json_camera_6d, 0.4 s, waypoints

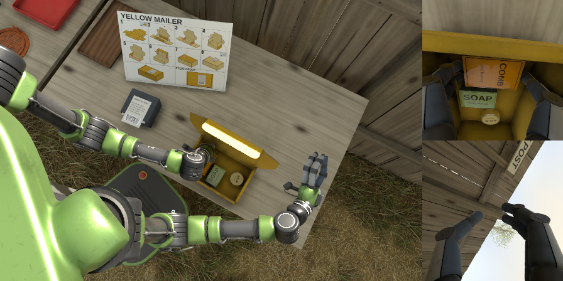R 338 58 1048, 33 -94 -1, -63 -21 -75, 32, tips 0 -25 145, 12 24 147, -12 23 146. L -25 84 1332, 0 26 97, 51 -83 23, 101, tips 0 60 145, 12 -58 147, -12 -58 147. Base. Camera 2179, 0 -27 -96
{"right": {"position": [0.338, 0.058, 1.048], "rotation": [-0.708, -0.256, 0.658, -0.625, -0.206, -0.752], "gripper": 0.032, "thumb": [0.000, -0.025, 0.145], "index": [0.012, 0.024, 0.147], "middle": [-0.012, 0.023, 0.146]}, "left": {"position": [-0.025, 0.084, 1.332], "rotation": [-0.858, -0.496, 0.133, 0.513, -0.828, 0.226], "gripper": 0.101, "thumb": [0.000, 0.060, 0.145], "index": [0.012, -0.058, 0.147], "middle": [-0.012, -0.058, 0.147]}, "base": [0.000, 0.000, 0.000]}

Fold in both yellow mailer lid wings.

{"right": {"position": [0.338, 0.058, 1.049], "rotation": [-0.707, -0.256, 0.659, -0.626, -0.206, -0.752], "gripper": 0.031, "thumb": [0.000, -0.025, 0.145], "index": [0.012, 0.024, 0.147], "middle": [-0.012, 0.024, 0.146]}, "left": {"position": [-0.025, 0.060, 1.244], "rotation": [-0.858, -0.496, 0.132, 0.513, -0.828, 0.226], "gripper": 0.101, "thumb": [0.000, 0.060, 0.145], "index": [0.012, -0.058, 0.147], "middle": [-0.012, -0.059, 0.147]}, "base": [0.000, 0.000, 0.000]}
